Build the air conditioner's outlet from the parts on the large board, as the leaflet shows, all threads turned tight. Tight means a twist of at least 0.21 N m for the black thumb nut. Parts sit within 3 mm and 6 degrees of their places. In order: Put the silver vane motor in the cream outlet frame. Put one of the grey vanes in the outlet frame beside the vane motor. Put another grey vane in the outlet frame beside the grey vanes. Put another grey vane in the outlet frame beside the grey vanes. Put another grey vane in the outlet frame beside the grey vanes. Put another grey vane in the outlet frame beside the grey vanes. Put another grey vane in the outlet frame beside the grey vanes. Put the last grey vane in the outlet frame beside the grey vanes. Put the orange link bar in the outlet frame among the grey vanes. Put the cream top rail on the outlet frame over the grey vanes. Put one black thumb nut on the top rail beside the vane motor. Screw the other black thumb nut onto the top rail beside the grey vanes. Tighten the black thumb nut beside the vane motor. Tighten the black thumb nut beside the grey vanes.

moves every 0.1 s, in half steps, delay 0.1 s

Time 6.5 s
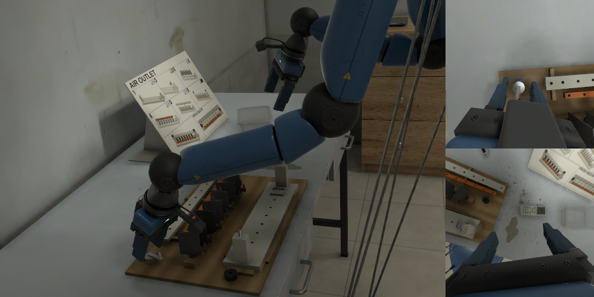C523 R523610584461591515484477596094e618575546 L443654475464590525556500583047e539574454

hold
hold
L500498500500500500460
L500500500500500500460
L500500500500500500460
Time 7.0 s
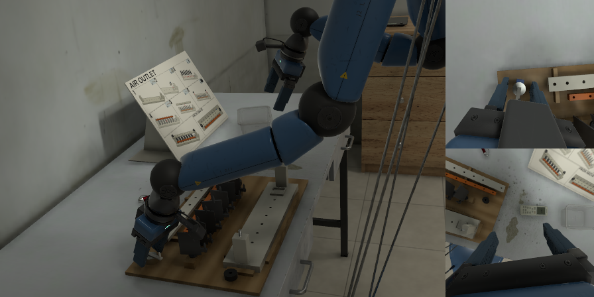C523 R523610584461591515484477596094e618575546 L442656475464590525556500583047e538573454

hold
hold
L500498500500500500468
hold
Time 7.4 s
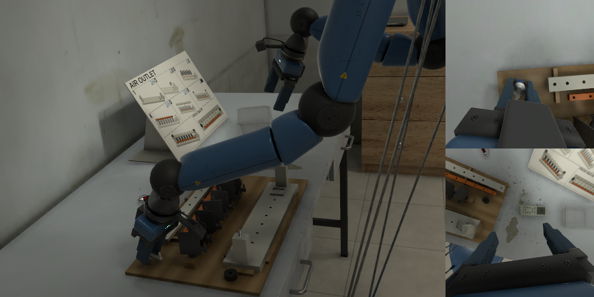C523 R523610584461591515484477596094e618575546 L442656475464590525556500583027e538573454

hold
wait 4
L500480500
L502454500
L507428502
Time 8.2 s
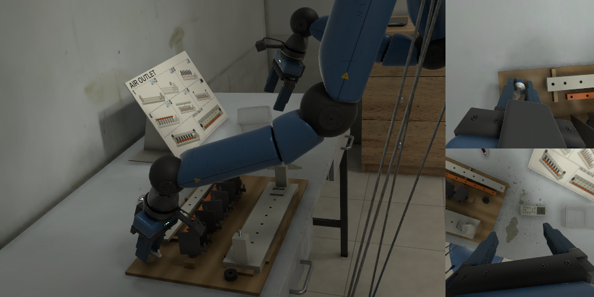C523 R523610584461591515484477596094e618575546 L442654475464590525556500583027e538574454

L513412511
L536420528500496500500
L559438545500494498500
L574464558500494498500
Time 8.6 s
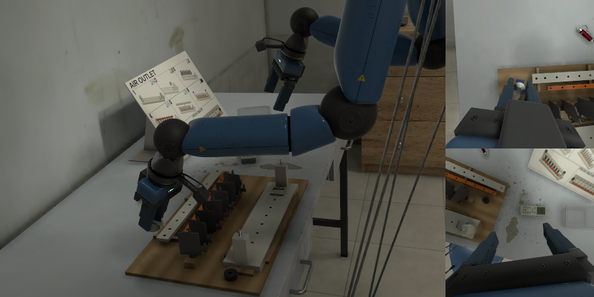C523 R523610583461591515484477596094e618575546 L446637478463590524555500583027e547576454

L580488565500492500500
L582498564502492500500
L584498564502492500500
L584500564500492500500
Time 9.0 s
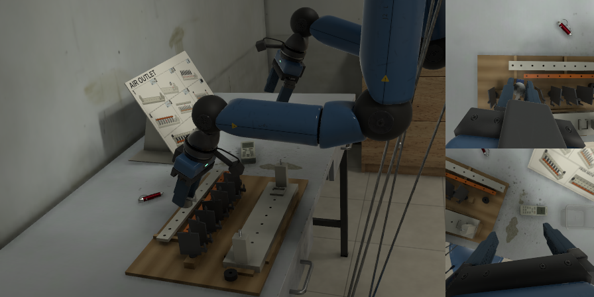C523 R523610584461591515484477596094e618575546 L466632493462590521549500587027e561577453

L584500564500492500500
L584500566501492498500
L584500566501494498500
L582498564502494500500
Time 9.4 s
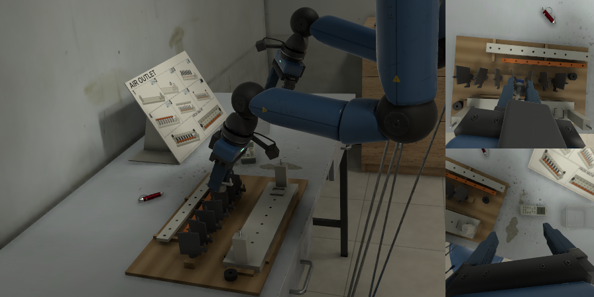C523 R523610584461591515484477596094e618575546 L485632508461590519543500590027e569577447

L582498564500492500500
L582498564500492500500
L582502564501492498500
L577518561501492498500
